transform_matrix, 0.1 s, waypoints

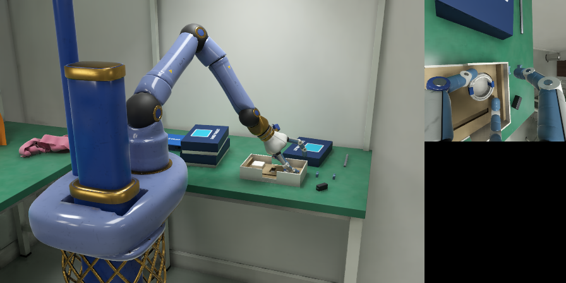R 461 -387 851, 33 -59 -73, -53 -76 37, 72, tips 0 -44 146, 39 23 146, -37 23 146. Base. Camera -1086 -644 1463, 89 33 -32, 35 -94 -1
matrix: 0.776 -0.534 0.334 0.461 -0.267 -0.759 -0.594 -0.387 0.571 0.372 -0.732 0.851; gripper: 0.072; thumb: 0.000 -0.044 0.146; index: 0.039 0.023 0.146; middle: -0.037 0.023 0.146
base: 0.000 0.000 0.000

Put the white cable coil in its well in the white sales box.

matrix: 0.782 -0.532 0.325 0.460 -0.263 -0.754 -0.601 -0.388 0.565 0.384 -0.730 0.866; index: 0.038 0.022 0.146; middle: -0.038 0.022 0.146
